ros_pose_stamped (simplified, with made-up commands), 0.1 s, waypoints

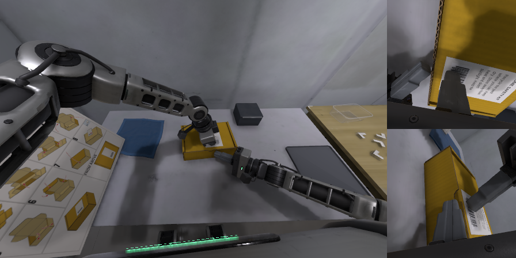R 366 -131 65, 59 77 -24, 38 0 93, 0. L 412 -113 87, 1 -34 -94, 100 2 0, 0. Base. Head -5 50. Camera 116 -7 545, 63 -6 -77, -9 -100 0
right_pose: {position: {x: 0.3664, y: -0.1306, z: 0.0652}, orientation: {x: 0.360, y: 0.701, z: 0.607, w: 0.106}}
right_gripper: {position: 0.0000}
left_pose: {position: {x: 0.4125, y: -0.1128, z: 0.0874}, orientation: {x: 0.691, y: 0.702, z: -0.122, w: 0.124}}
left_gripper: {position: 0.0000}
base: {forward: 0.0000, left: 0.0000, turn_left: 0.000}
head: {pan: -0.092, tilt: 0.880}

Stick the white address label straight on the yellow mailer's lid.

right_pose: {position: {x: 0.3672, y: -0.1302, z: 0.0650}, orientation: {x: 0.362, y: 0.700, z: 0.606, w: 0.103}}
left_pose: {position: {x: 0.4043, y: -0.0920, z: 0.1174}, orientation: {x: 0.691, y: 0.701, z: -0.124, w: 0.122}}
left_gripper: {position: 0.0003}
base: {forward: 0.0006, left: 0.0000, turn_left: 0.000}
head: {pan: -0.091, tilt: 0.878}
